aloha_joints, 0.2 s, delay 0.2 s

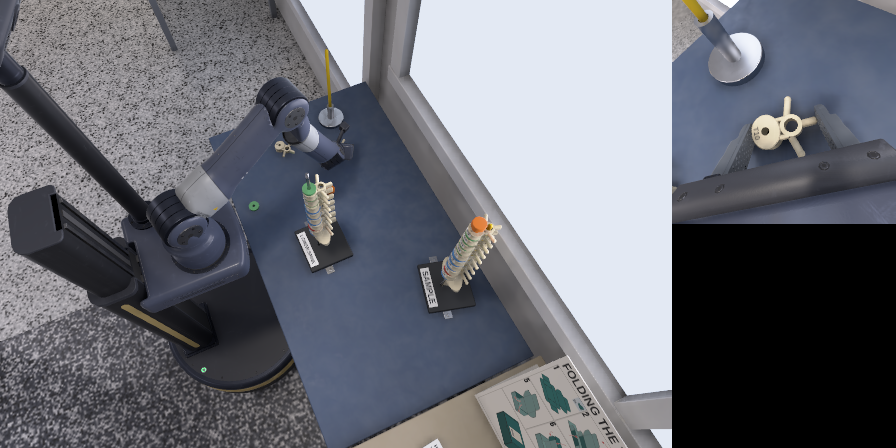R joints -15 70 84 105 28 -141, 577 244 20, 36 57 -74, 84 -54 0, 74. Torso joints 535. Base. Camera 253 -581 1287, 14 40 -91, 92 -39 -3
[-0.262, 1.224, 1.467, 1.840, 0.489, -2.466, 0.67, 0.535, 0.000, 0.000, 0.000]

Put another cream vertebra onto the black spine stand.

[-0.206, 1.035, 1.547, 1.509, 0.539, -2.228, 0.58, 0.535, 0.000, 0.000, 0.000]
